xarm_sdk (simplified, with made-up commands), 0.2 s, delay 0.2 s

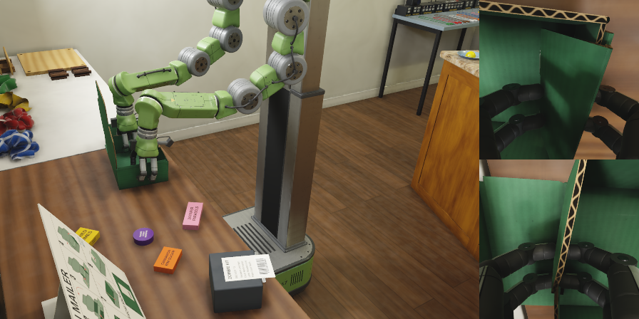R 530 -99 6, 1 0 -100, 5 100 0, 0, tips 19 -8 129, 18 4 130, -18 5 129, -18 -10 130. L 559 133 25, 18 -2 -98, 5 100 -1, 30, tips 18 23 129, 18 -23 129, -18 -23 129, -18 22 129. Base. Camera 913 1332 800, -45 -74 -50, -87 50 3
right.set_servo_cartesian([529.6, -99.5, 6.0, 180.0, 0.3, 177.3])
right.set_gripper_position(0)
right.move_thumb(19.4, -8.2, 129.4)
right.move_index(18.4, 4.4, 129.9)
right.move_middle(-18.4, 5.1, 128.6)
right.move_ring(-18.4, -9.6, 129.6)
left.set_servo_cartesian([559.1, 133.0, 24.9, -179.7, 10.5, 176.9])
left.set_gripper_position(202)
left.move_thumb(18.2, 22.7, 129.3)
left.move_index(18.4, -23.3, 129.1)
left.move_middle(-18.4, -22.5, 128.9)
left.move_ring(-18.4, 22.3, 128.6)
base.move(0.0, 0.0, 0.0)

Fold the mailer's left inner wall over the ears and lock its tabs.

right.set_servo_cartesian([529.7, -100.5, 5.0, 180.0, 0.1, 177.2])
right.move_thumb(18.9, 4.6, 120.1)
right.move_index(18.4, -15.5, 115.7)
right.move_middle(-18.4, -16.0, 112.6)
right.move_ring(-18.4, 13.2, 112.3)
left.set_servo_cartesian([576.5, 131.5, 27.5, -180.1, 26.3, 176.9])
left.set_gripper_position(88)
left.move_thumb(18.2, 18.6, 128.6)
left.move_index(18.4, -16.5, 127.8)
left.move_middle(-18.4, -16.4, 127.9)
left.move_ring(-18.4, 18.0, 128.1)
base.move(0.2, -0.1, 0.0)
